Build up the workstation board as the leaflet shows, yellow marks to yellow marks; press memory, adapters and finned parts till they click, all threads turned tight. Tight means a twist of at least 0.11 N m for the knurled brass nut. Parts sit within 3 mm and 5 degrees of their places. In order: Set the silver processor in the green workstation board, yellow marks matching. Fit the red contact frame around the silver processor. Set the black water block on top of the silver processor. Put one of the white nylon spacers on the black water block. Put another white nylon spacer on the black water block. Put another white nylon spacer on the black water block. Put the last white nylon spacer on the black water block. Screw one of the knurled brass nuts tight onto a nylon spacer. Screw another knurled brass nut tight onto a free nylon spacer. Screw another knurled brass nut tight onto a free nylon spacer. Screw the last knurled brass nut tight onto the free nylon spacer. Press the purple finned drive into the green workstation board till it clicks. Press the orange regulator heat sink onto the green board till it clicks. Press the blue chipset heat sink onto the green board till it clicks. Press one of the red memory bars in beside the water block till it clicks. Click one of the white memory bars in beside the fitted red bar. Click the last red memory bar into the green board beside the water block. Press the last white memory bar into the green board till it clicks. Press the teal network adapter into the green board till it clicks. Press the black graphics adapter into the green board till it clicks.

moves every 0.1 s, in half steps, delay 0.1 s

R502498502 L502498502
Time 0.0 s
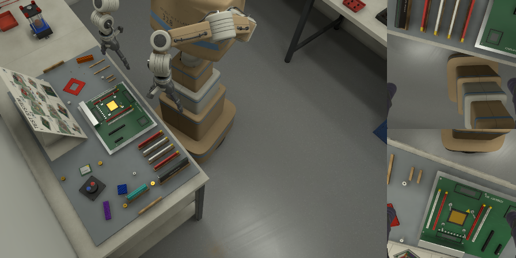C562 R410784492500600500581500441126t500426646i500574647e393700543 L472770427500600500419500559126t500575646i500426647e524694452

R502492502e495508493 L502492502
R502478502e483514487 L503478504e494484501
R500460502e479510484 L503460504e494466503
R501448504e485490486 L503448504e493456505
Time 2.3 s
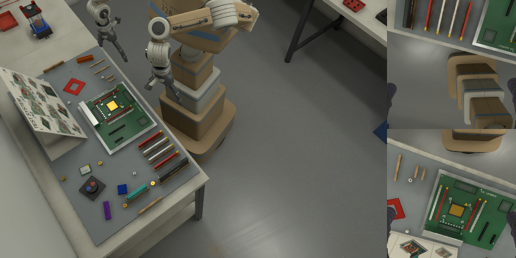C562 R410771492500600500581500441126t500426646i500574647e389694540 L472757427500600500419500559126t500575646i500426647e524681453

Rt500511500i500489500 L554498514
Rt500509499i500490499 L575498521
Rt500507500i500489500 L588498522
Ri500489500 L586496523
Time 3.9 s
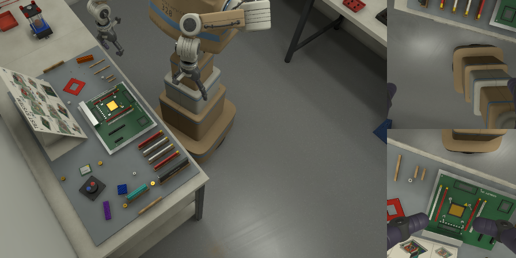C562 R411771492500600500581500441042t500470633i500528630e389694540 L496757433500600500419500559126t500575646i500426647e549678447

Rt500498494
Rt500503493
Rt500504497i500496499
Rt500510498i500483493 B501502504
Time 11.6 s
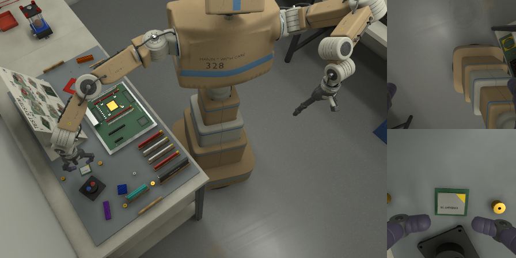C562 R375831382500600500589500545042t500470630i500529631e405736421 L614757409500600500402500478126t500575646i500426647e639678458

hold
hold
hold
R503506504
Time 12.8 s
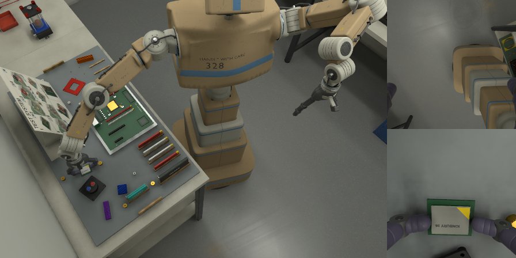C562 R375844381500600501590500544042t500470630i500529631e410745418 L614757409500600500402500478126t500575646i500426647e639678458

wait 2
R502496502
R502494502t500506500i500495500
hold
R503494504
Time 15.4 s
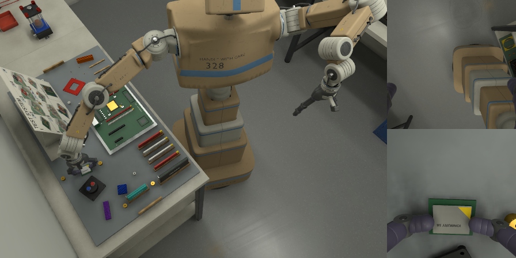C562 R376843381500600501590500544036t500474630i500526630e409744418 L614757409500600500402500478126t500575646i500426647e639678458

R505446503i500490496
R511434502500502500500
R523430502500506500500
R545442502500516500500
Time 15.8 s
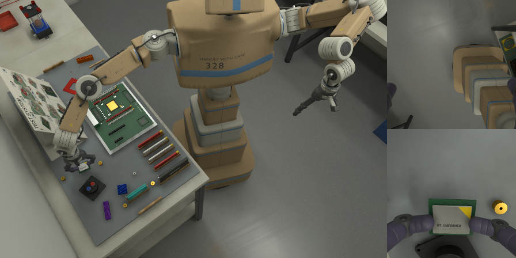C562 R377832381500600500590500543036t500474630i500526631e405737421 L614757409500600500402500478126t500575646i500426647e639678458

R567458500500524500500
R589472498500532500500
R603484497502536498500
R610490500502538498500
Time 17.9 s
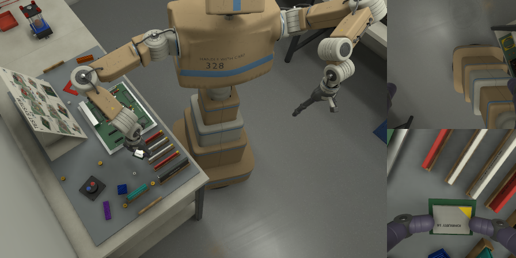C562 R439821393500600500592500460036t500474630i500526631e404731424 L613757407500600500402500480126t500575646i500426647e639678457

B488498442
B487498438
B488498441
B490499450
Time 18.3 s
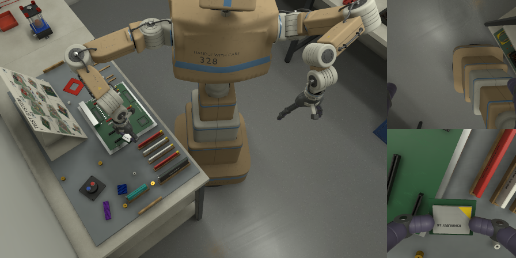C562 R423821414500600500584500446036t500474630i500526631e394731449 L597756400500600500400500496126t500575646i500426647e632678446

B493499464
B497499483
B498498486
B497496474
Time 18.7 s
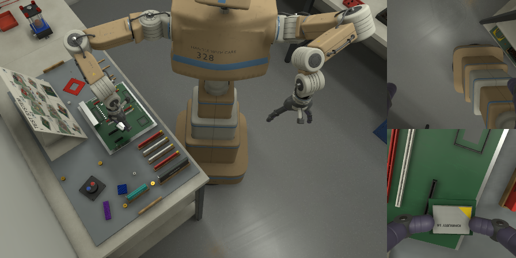C562 R417821426500600500579500439036t500474630i500526631e390731466 L589757397500600500400500505126t500575646i500426647e626678438

B495494456
B493492444
B492491438
B493491441
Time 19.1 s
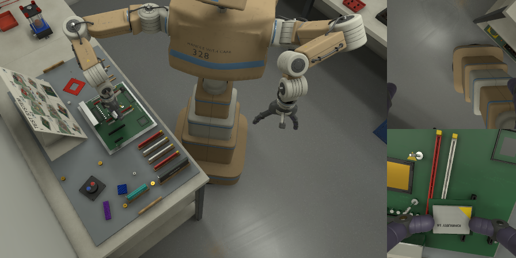C562 R406821445500600500570500429036t500474630i500526631e386731485 L573757392500600500402500518126t500575646i500426647e617678430

B494492448
B496495464
B498498482
hold
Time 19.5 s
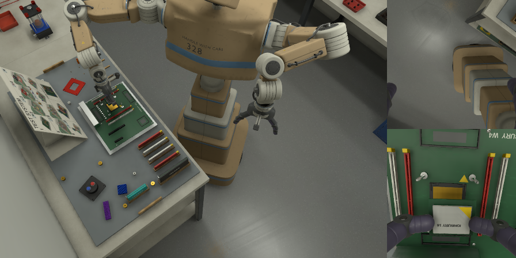C562 R398822464500600500560500420036t500474630i500526631e383731508 L556757390500600500405500531126t500575646i500426647e604678420

hold
hold
hold
hold
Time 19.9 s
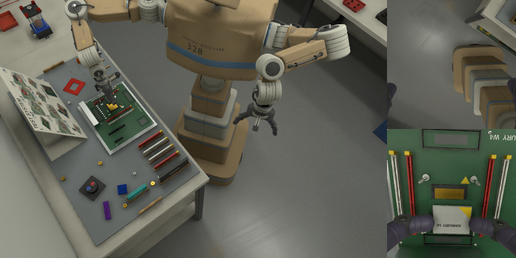C562 R399821464500600500560500420036t500474630i500526631e383731510 L556757390500600500405500531126t500575646i500426647e603678419

hold
hold
R502504502
R500512502
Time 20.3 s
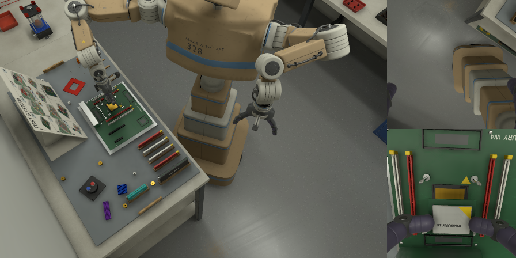C562 R399822464500600500560500420036t500474630i500526631e383731510 L556757390500600500405500531126t500575646i500426647e603678420

R498524502
R498534500
R498538500
R500534502
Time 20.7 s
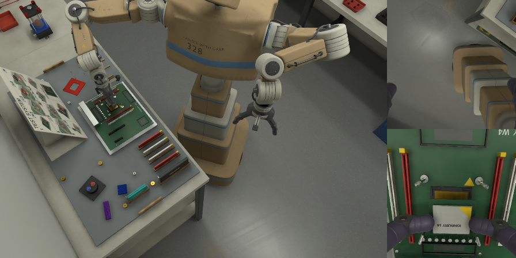C562 R398828464500600500560500420036t500474630i500526631e383733509 L556757390500600500405500531126t500575646i500426647e603678420

R502524502
R502512502
R502502502
hold
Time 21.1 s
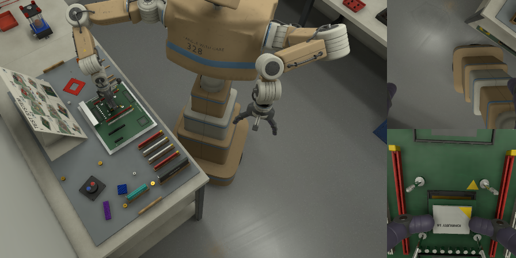C562 R398833464500600500560500420036t500474630i500526631e384735507 L556757390500600500405500531126t500575646i500426647e603678420

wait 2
R502498502496498503500
R503500504493500505500
R503504504494500503500
R502506502
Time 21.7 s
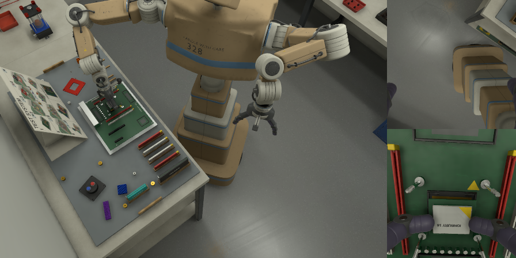C562 R397834464498600498560499420036t500474630i500526631e384735508 L556757390500600500405500531126t500575646i500426647e603678420

R502506500
R502506502
R502506502
R502506502
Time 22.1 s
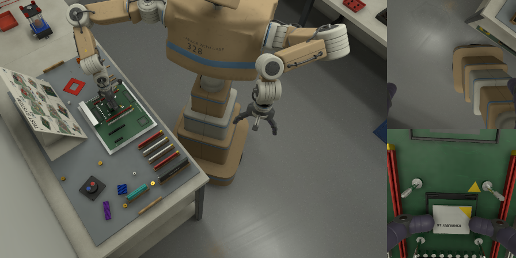C562 R398836464498600497560499420036t500474630i500526631e384736508 L556757390500600500405500531126t500575646i500426647e603678419

R502504502
R502504502
R502496502
hold
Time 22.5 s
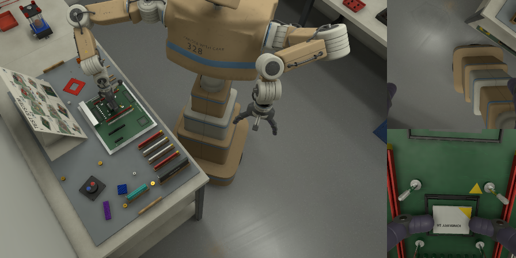C562 R398837464498600497560499420036t500474630i500526630e384736508 L556757390500600500405500531126t500575646i500426647e603678419

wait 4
Rt500504499i500494498
Rt500501500i500499500
Rt500498500i500502500
Rt500496500i500504500
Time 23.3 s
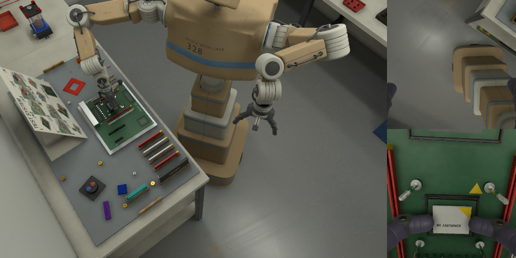C562 R398837464498600497560499420036t500474630i500526630e384736508 L556757390500600500405500531126t500575646i500426647e603678420

Rt500495500i500505500
hold
hold
hold
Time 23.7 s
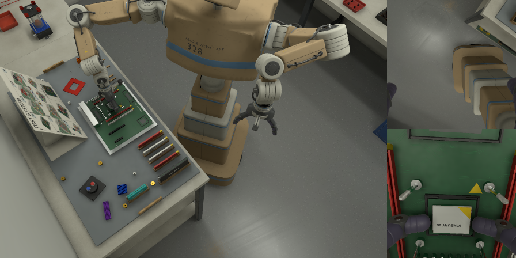C562 R398837464498600497560499420045t500469630i500530631e384736508 L556757390500600500405500531126t500575646i500426647e603678419

R502494502
R502484502
R502472502
R502460502
R502454502
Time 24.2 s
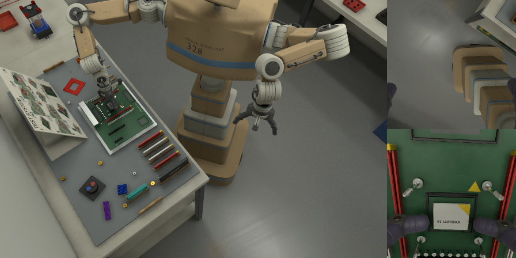C562 R398834464498600497560499420046t500468630i500530631e384736509 L556757390500600500405500531126t500575646i500426647e603678420

R502462502
R502474502
hold
R502494502
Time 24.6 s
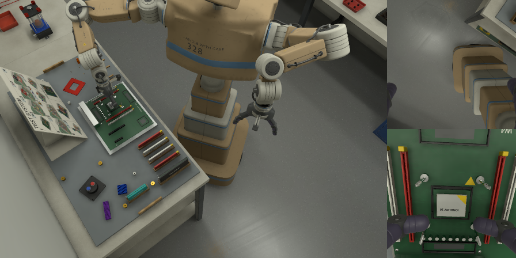C562 R398827464498600497560498420046t500468630i500531631e383733511 L556757390500600500405500531126t500575646i500426647e603678420

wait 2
Rt500499501i500502501
Rt500486507i500515508
Rt500461508i500541510
Rt500444501i500558503
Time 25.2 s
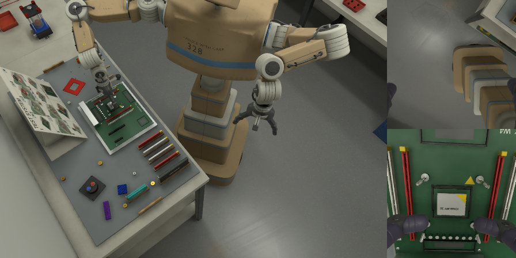C562 R398827464498600497560499420052t500466632i500534633e383733511 L556757390500600500405500531126t500575646i500426647e603678420

Rt500448491i500557490
Rt500468489
Rt500483491i500517490
hold
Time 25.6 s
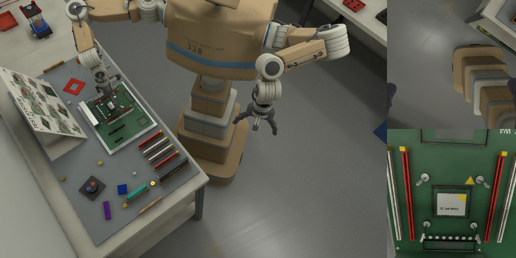C562 R398827464498600497560499420126t500405630i500596632e383733511 L556757390500600500405500531126t500575646i500426647e603678420

hold
R495490493500502500500t500511509i500489507
R483484485500504500500t500512510i500487509
R465476474500508500500t500511509i500487508
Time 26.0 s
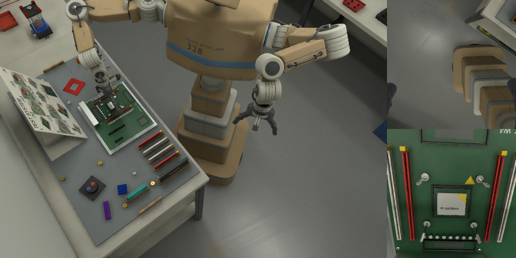C562 R397826464498600497560499420126t500400628i500600630e383733511 L556757390500600500405500531126t500575646i500426647e603678420

R445468470500514500500t500513509i500490506
R429468479500524500500t500512508i500487508
R416472495500534502500t500512508i500488508
R407482524502544502500t500510505i500489507
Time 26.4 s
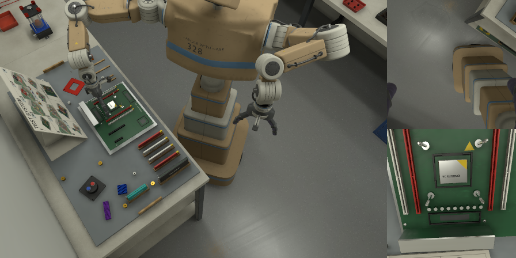C562 R386821458499600497551498414126t500417641i500585640e383731509 L556757390500600500405500531126t500575646i500426647e603678420

R403490545502550500500t500509503i500488504
R401496559500554500500t500508501i500486502
R404498565500554500500i500489500
R410502574500554500500t500504500i500489500
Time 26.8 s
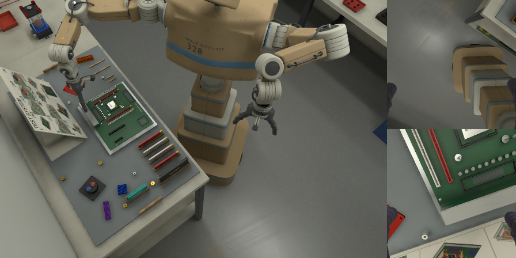C562 R366819466499600499519499402124t500429646i500569647e383731514 L556757390500600500405500531126t500575646i500426647e603678420

R425506577502548502500t500508500i500496500
R437514589502546502500t500510500i500496500
R452522592500542500500t500509500i500496500
R467526584500534500500t500498501i500494501
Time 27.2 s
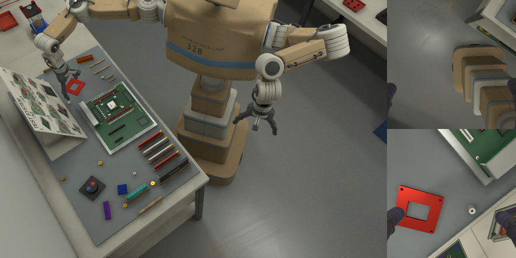C562 R348821483500600500482500402106t500438646i500560647e383732518 L556757390500600500405500531126t500575646i500426647e603678420

R474524568500526502500t500498500i500497500
R485520541500516502500t500501500
R496512521t500504499
R501504508500502500500t500502500i500498500
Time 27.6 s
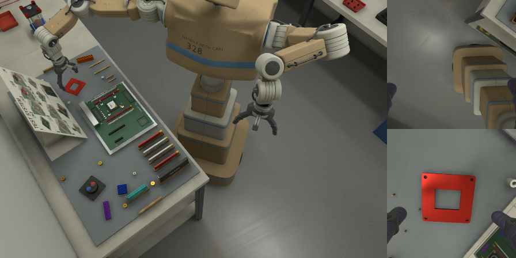C562 R342827497500600500463500407100t500439647i500556647e384734523 L556757390500600500405500531126t500575646i500426647e603678419

Rt500505500i500491500
Rt500502500i500497500
Rt500501500i500503500
R502498500
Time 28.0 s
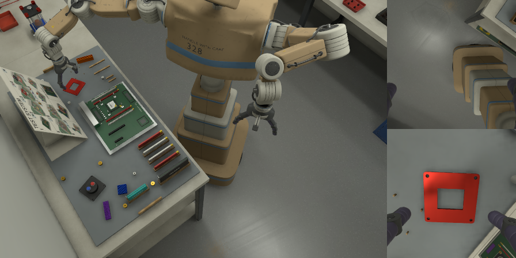C562 R342828498500600500462500408090t500444647i500551647e384734523 L556757390500600500405500531126t500575646i500426647e603678419

R502506500
R504516501
R505532503
R503542504
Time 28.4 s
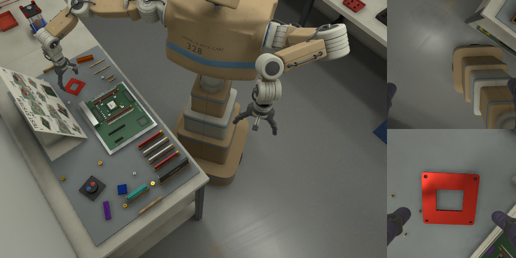C562 R342830497500600500462500408097t500443647i500556647e384735522 L556757390500600500405500531126t500575646i500426647e603678419

R502542502
R502534502e502512479
R502522502500500502500
R502510502
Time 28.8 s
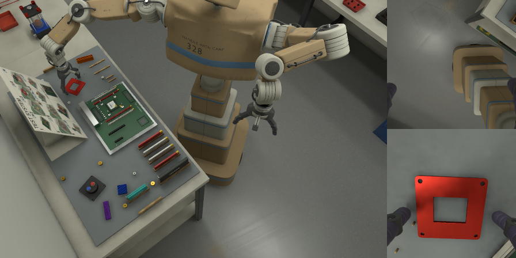C562 R342839498500600500462500408097t500443647i500556647e384738518 L556757390500600500405500531126t500575646i500426647e603678419

hold
R502500502
hold
hold
